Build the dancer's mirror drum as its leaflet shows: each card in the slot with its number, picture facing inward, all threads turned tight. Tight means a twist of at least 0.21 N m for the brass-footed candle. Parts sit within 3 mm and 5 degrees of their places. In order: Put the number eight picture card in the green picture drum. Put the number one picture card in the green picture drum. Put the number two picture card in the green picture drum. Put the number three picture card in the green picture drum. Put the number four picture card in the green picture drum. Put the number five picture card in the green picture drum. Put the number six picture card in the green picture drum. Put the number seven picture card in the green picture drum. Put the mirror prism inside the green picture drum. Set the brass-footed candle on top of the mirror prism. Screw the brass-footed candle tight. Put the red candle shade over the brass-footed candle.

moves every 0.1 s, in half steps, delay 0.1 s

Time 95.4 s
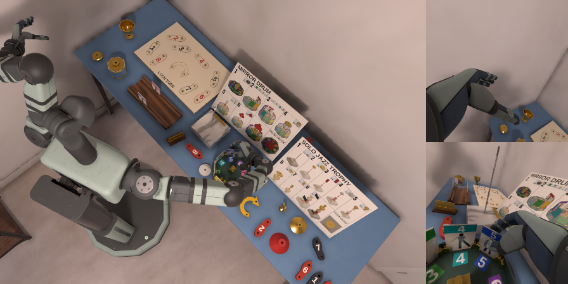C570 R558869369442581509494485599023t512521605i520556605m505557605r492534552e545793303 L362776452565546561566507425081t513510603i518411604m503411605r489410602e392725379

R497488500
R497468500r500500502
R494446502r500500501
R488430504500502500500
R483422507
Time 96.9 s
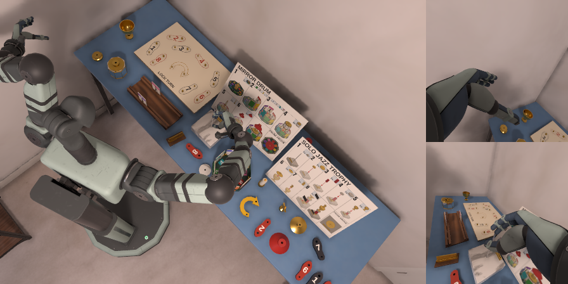C570 R531819386444581518516489598024t513521605i520557605m505558605r492534555e529749298 L362776452565546561566507425081t513510603i518411604m503411605r489410602e392725379

R408454553497520502500e427426559
R403472553497522502500e430442557
R400484556497522502500e436454555
R401494557497522502500
R403504556497524502500
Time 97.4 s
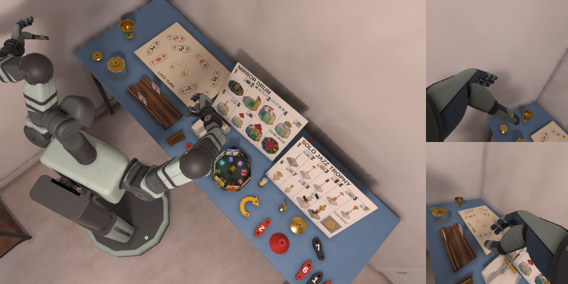C570 R507811400447581526534492594024t513521605i520557605m505558605r492534555e510731313 L362776452565546561566507425081t513510603i518411604m503411605r489410602e392725379

R403516556496524501500
R406528554496522501500e433488579
R411544550497520500500
R420560546498520501500
R429576542498518501500
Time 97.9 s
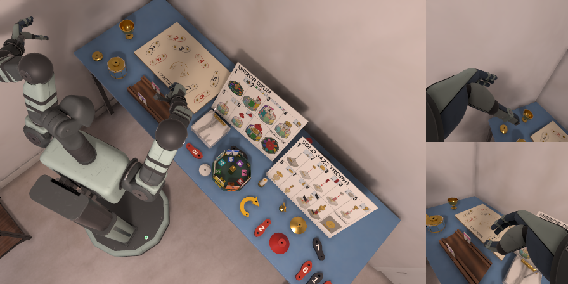C570 R483818415453582533552496585024t513521605i520557605m505558605r492534555e493726332 L362776453565546561566507425081t513510603i518411604m503411605r489410602e392725379

R436586538498516501500
R441592534498514501500e439554601
R444592532498514501500e468566593
R446592531498514501500e492576589
R446592531498514501500e504588585
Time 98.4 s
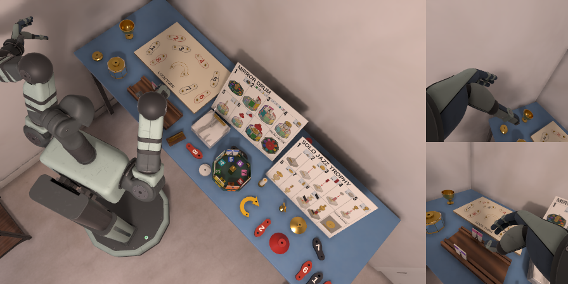C570 R467841426456582537563498578024t513521605i520557605m505558605r492534555e477737358 L362776453565546561566507425081t513510603i518411604m503411605r489410602e392725379

R446592531498514501500e507602580
R449596531500512500500e513616574
R457598525500510500500e519624562
R468586517e521612544
R486546508500504500500e512564521
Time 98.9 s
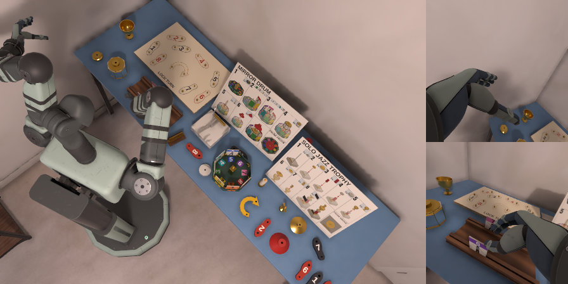C570 R453867434459582540570500571024t513521605i520557605m505558605r492534555e480764378 L362776453565546561566507425081t513510603i518411604m503411605r489410602e392724379

R498512501e505522507
hold
hold
hold
hold
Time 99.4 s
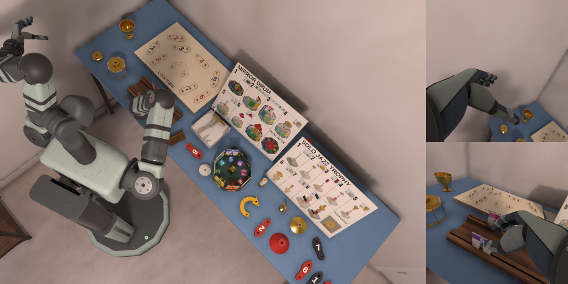C570 R452870435460582541571500570024t513521605i520557605m505558605r492534555e481773381 L362776452565546561566507425081t513510603i518411604m503411605r489410602e392724379

R505500497
hold
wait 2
R500500497
Rt500501500m500499500
R491510504t500505500i500497500m500495500e501518504
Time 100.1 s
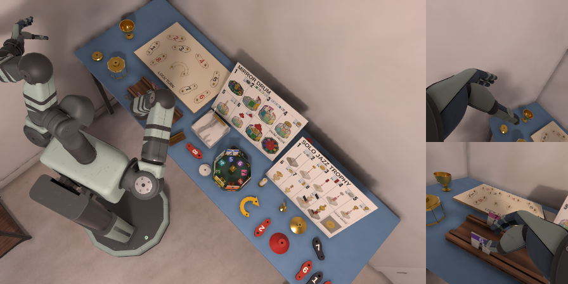C570 R453871435460582541571500570024t513521605i520557605m505558605r492534555e482773381 L362776453565546561566507425081t513510603i518411604m503411605r489410602e392725379

R478522513i500496500e500538510
R476530514499502498500t500505500i500496500m500495500e505552511
R484530511t500505500i500496500m500494500e515552507
R493522505t500505500i500496500m500495500e511538505
R499512498t500505500i500496500m500494500e506518501
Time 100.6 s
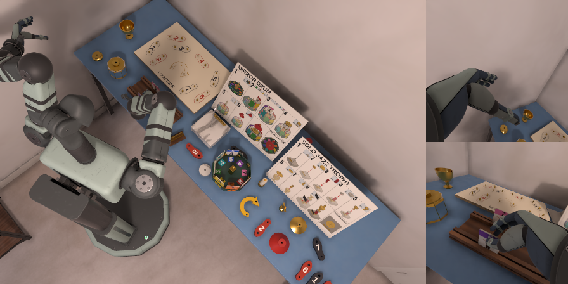C570 R448877438461583541572500570012t513527605i520553605m505551606r492534555e483782383 L362776453565546561566507425081t513510603i518411604m503411605r489410602e392724379

R500504497t500505500i500495500m500494500
R500500497t500505500i500495500m500494500
Rt500505500i500495500
Rt500500499i500495500m500499499
Rt500504499i500499500m500497498
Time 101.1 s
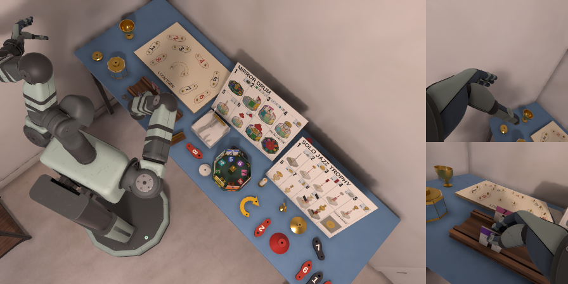C570 R448878438461582541572500570001t513532605i520546605m505545607r492534555e483784383 L362776453565546561566507425081t513510603i518411604m503411605r489410602e392724379

Rt501510497i499498499m499494497r500500499
R500494497t501516495i498496498m499492497r500500497
R500484497t501517494i498494497m499491496
R500452497m499490495
R500414497r500500498
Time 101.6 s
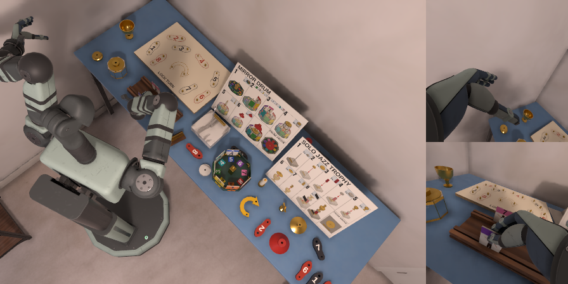C570 R448877438461582541572500570000t512534605i519545605m505545606r492534553e484783383 L362776453565546561566507425081t513510603i518411604m503411605r489410602e392724379

R506390498r500500498
R513386498r500500498
R539402500e536420460
R570422502501500502500i499493497r500500498e559434451
R593438503e576450444
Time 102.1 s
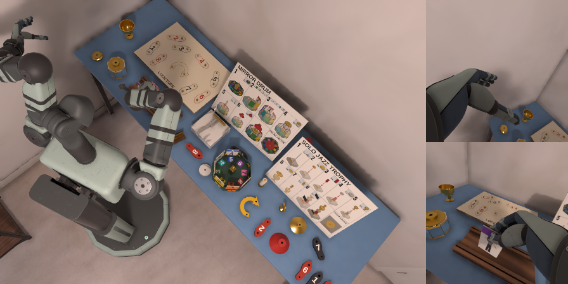C570 R452852438461582541572500569000t512534605i519545605m503543606r492534551e489764376 L362776452565546561566507425081t513510603i518411604m503411605r489410602e392724379

R600446503
R603446504r500501498
R602446502503500500500
R600448503
R600448503
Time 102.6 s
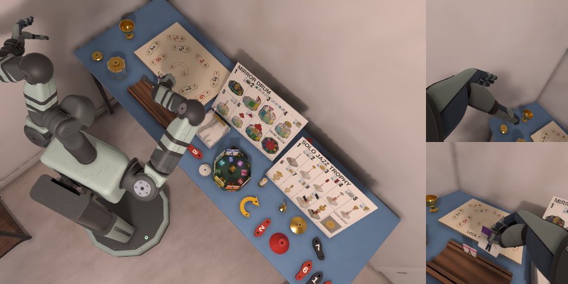C570 R477837440460582542572500569000t512534605i520545605m503543606r492534548e509754360 L362776453565546561566507425081t513510603i518411604m503411605r489410602e392725379

R603448504501500502500r500501499
R604452498
R607458489
R605466480
R604474471503500500500
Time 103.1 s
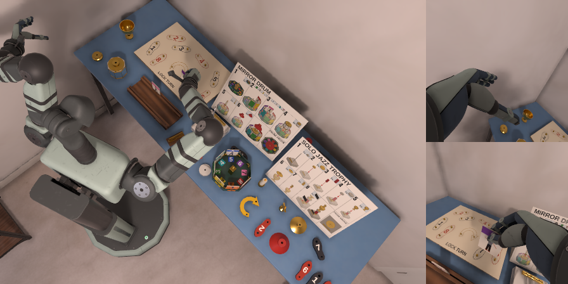C570 R504825440460581542572500569000t512534605i520545605m503543606r492535547e523752343 L362776453565546561566507425081t513510603i518411604m503411605r489410602e392725379

R604482464
R604490454501500502500
R601494449501500502500e539530434
R600498447
R599498445501500502500t500515494r500501500
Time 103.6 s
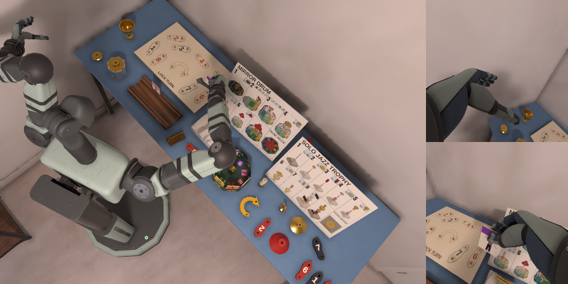C570 R532821430459580543572500569000t512534605i520545605m503543606r492535547e533757326 L362776452565546561566507425081t513510603i518411604m503411605r489410602e392725379

R596500442
R594504439
R587510432503500500500
R578516423e518544439
R568522413e515550431
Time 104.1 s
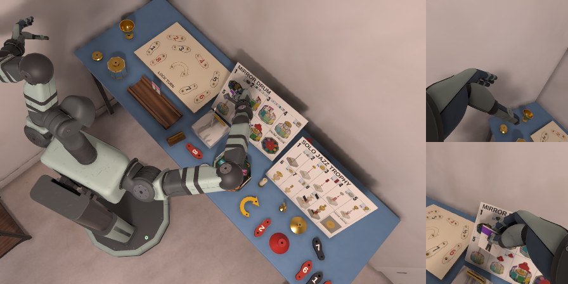C570 R557823415458579544572500569000t512534605i520545605m503543606r492536547e539764310 L362776452565546561566507425081t513510603i518411604m503411605r489410602e392725379

R559528407
R550532404500502500500
R543536404501502502500e500576427
R537538403e497608433
R535540404e491622445
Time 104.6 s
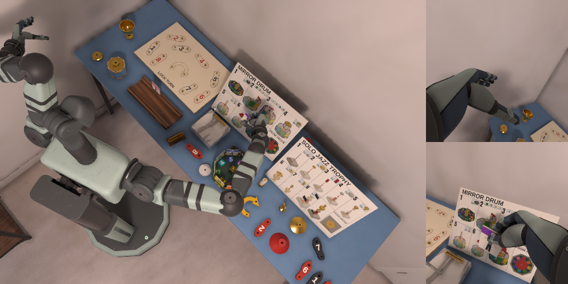C570 R573830391458578546573499569000t512534605i520545605m503543606r492536547e541780290 L362776452565546561566507425081t513510603i518411604m503411605r489410602e392724379

R531546405e486606459
R523552411500500500500e479576463
R506560425e478554464
R489562449e480544472
R479566466e479544478
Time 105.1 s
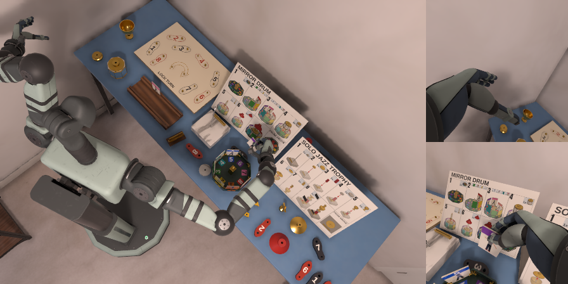C570 R580844368457578546573500569000t512534605i520545605m503543606r492536547e537806278 L363776452565546561566507425081t513510603i518411604m503411605r489410602e392725379

R474566474
R480548482
R490520492
hold
hold
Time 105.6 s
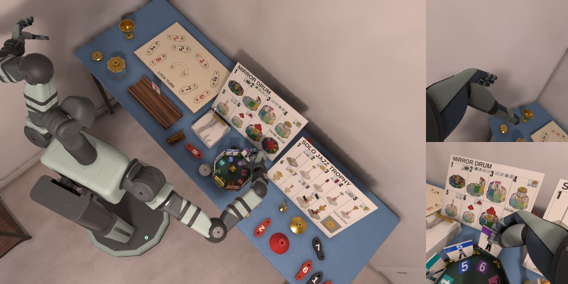C570 R575858362457578546572500569000t512534605i520545605m503543606r492536547e532814274 L362776452565546561566507425081t513510603i518411604m503411605r489410602e392725379

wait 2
R496496498
R494496499
R494496499
Rt499516494i498493497
hold
